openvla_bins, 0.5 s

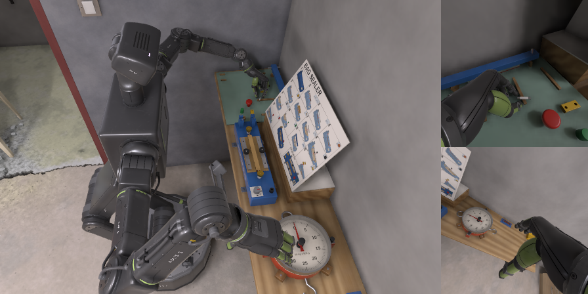R 80 210 685, -3 62 78, 100 -3 5, 96, tips 15 -12 123, 21 106 124, 4 106 125, -13 107 122, -28 104 102. L 198 -256 1579, 1 93 38, -100 5 -8, 6, tips 15 -32 124, 16 -62 126, 7 -44 74, -10 -40 66, -21 -40 59. Base. Camera 1095, 3 -62 -79

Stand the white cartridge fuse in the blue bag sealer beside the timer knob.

128 128 128 128 128 128 255 128 128 128 128 128 128 128 128 128 128 128 128 128 128 128 129 122 120 128 128 128 17 128 128 128 128 128 128 128 128 128 128 128 128 128 128 128 128 128 128
